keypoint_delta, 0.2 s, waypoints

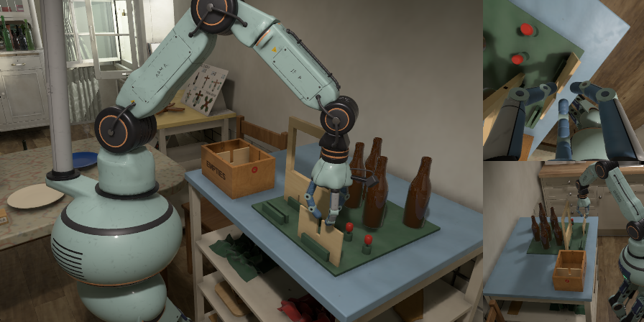R 213 469 772, -1 100 1, -86 0 -51, 25, tips 0 -21 146, 18 10 146, -18 10 146. Base. Camera 596, 0 39 92, 100 -1 0

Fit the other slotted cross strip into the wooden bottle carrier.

R499507500i500500500m500500500
